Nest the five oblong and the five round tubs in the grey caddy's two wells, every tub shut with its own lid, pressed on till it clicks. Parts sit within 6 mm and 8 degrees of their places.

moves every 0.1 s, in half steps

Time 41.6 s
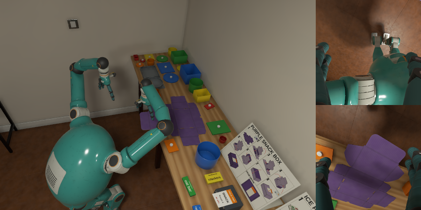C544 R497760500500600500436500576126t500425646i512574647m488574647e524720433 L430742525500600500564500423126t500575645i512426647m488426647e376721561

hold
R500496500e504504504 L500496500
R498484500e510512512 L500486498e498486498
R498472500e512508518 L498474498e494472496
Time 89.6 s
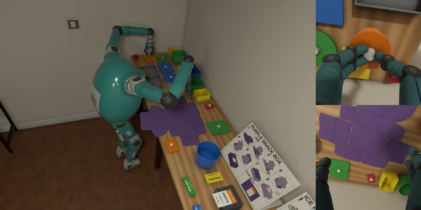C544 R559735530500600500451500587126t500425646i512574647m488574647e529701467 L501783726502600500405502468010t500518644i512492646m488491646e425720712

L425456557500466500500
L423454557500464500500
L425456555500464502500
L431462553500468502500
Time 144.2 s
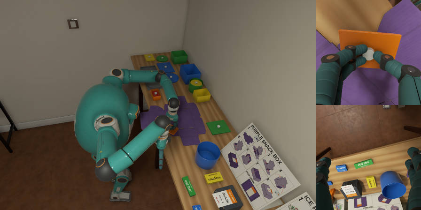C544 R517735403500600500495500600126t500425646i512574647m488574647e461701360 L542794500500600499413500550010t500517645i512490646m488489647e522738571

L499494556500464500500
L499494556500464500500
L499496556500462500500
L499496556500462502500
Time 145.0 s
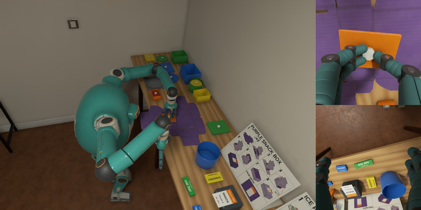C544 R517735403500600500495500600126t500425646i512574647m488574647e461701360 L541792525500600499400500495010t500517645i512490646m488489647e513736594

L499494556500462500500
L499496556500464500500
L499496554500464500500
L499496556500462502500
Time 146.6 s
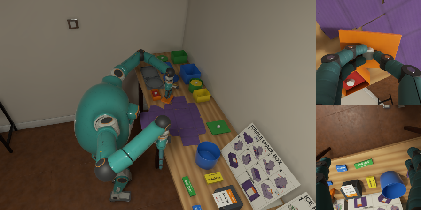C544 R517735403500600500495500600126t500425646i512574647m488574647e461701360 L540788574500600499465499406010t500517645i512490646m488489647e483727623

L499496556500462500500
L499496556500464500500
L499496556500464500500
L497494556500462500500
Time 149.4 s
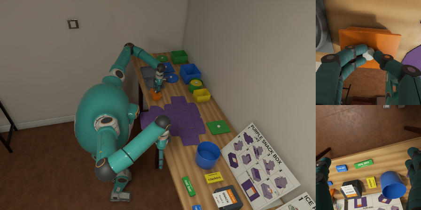C544 R517735403500600500495500600126t500425646i512574647m488574647e461701360 L518792594491600502527505404010t500517645i512490646m488489647e461718632

L498498504
L496500506
L494500506
L492500504
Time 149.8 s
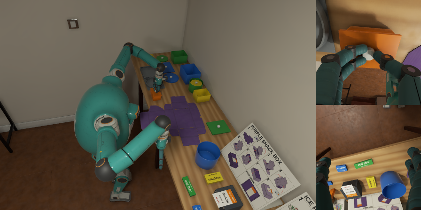C544 R517735403500600500495500600126t500425646i512574647m488574647e461701360 L518792595491600502527504404010t500517645i512490646m488489647e459717632

L492500502
L494502502496498498500
L496504504492498496500t500477490i500519491m500521490
L496504502494500494500
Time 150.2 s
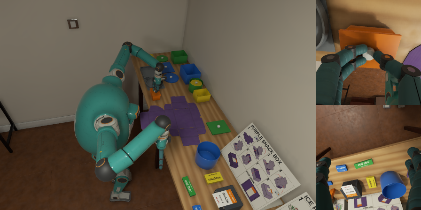C544 R517735403500600500495500600126t500425646i512574647m488574647e461701360 L516792596493600499528501404010t500517645i512490646m488489647e457715632

L494504500500500490500
L496506500502500490500
L498506500
L498514500500500498500
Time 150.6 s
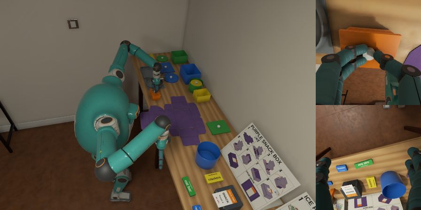C544 R517735403500600500495500600126t500425646i512574647m488574647e461701360 L516793596499600499528500404010t500517645i512491646m488490646e453713632

L498522500
L498522500
Lt500476488i500518492m500520491
hold
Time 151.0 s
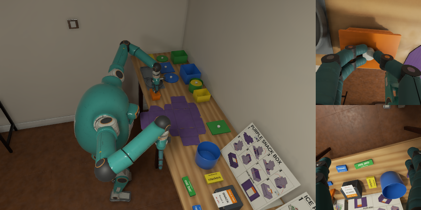C544 R517735403500600500495500600126t500425646i512574647m488574647e461701360 L516793596500600499528499404010t500517645i512490646m488490646e453713632

hold
L498510500
L498498500
L498486500
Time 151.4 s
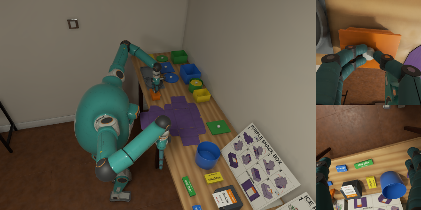C544 R517735403500600500495500600126t500425646i512574647m488574647e461701360 L515793596499600499528499404010t500517645i512490646m488489647e453713632

L502472502500502500500
L510460510500508498500
L520456520500516500500
L534460532500526500500
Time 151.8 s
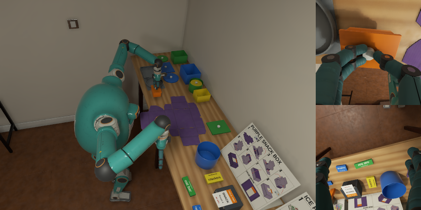C544 R517735403500600500495500600126t500425646i512574647m488574647e461701360 L518784599499600499519499402010t500517645i512490646m488489647e452711632

L543466539500534500500
L547468543500536500500
L547468543500536500500
L547468543500538500500
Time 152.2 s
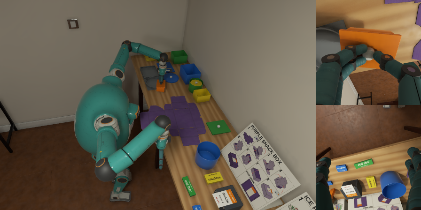C544 R517735403500600500495500600126t500425646i512574647m488574647e461701360 L529777609500600499492499400010t500517645i512490646m488489647e456713631

L547468545502538500500e528506496
L545470545502536500500
L547468543500536500500
L547468543500538500500
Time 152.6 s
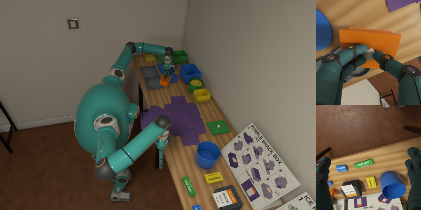C544 R517735403500600500495500600126t500425646i512574647m488574647e461701360 L537771618500600499468499405010t500517645i512490646m488489647e463715630

L547468543500538498500
L545470543502536498500
L541470539502532500500
L532476532500526500500
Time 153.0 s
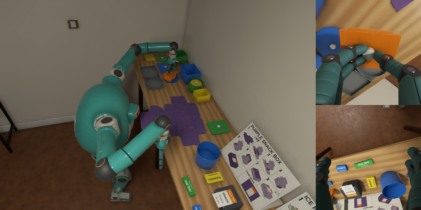C544 R517735403500600500495500600126t500425646i512574647m488574647e461701360 L548763628500600499441499419010t500517645i512490646m488489647e473717628

L522484522500520500500
L512492512
hold
hold
hold
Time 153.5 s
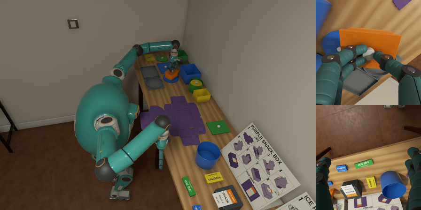C544 R517735403500600500495500600126t500425646i512574647m488574647e461701360 L550762630500600499436499423010t500517645i512490646m488489647e476718626

B500501499
B500503496
B499507489
B498513481
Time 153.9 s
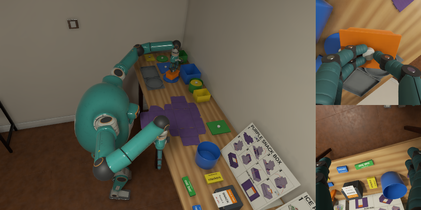C544 R515735403500600500498500600126t500425646i512574647m488574647e459701361 L553762629501600499435500424010t500517645i512490646m488489647e478718627

B498518473
B498522467
B497526461
B497529456
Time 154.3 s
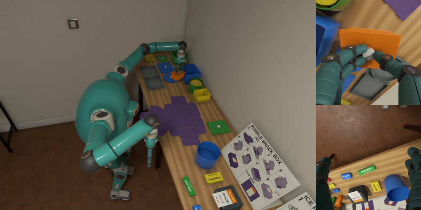C544 R503735406500600500508500600126t500425646i512574647m488574647e444701369 L566762626500600499427500432010t500517645i512490646m488489647e490718632

B497532451
B497534448
B497535446
B497536445
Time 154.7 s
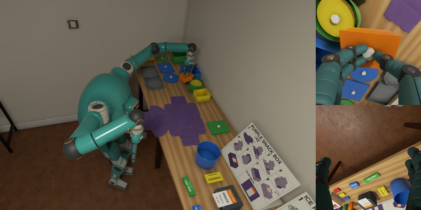C544 R488735411500600500522500597126t500425646i512574647m488574647e423701384 L581762620500600499418500443010t500517645i512490646m488489647e509718637

B496537445
B496536445
B497534447
B497532450
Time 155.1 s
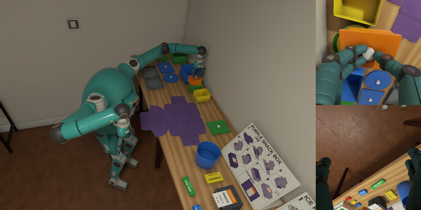C544 R470735421500600500540500592126t500425646i512574647m488574647e403701404 L601762609500600499409500459010t500517645i512490646m488489647e530718638

B497530454
B497527459
B498523465
B498519471
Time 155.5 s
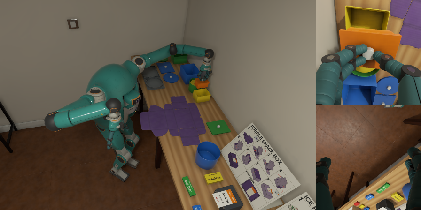C544 R459735429500600500551500586126t500425646i512574647m488574647e390701421 L612762600500600499405500470010t500517645i512490646m488489647e546718637

Lt500477489i500518491m500521490 B498514478
B499509486
B499505493
hold
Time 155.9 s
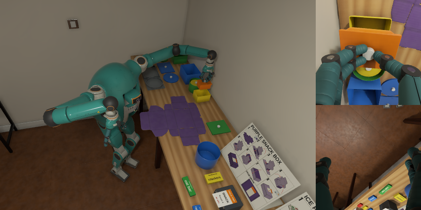C544 R456735431500600500554500584126t500425646i512574647m488574647e386701428 L615762597500600499403500474010t500517645i512490646m488489647e553718636

hold
hold
hold
hold
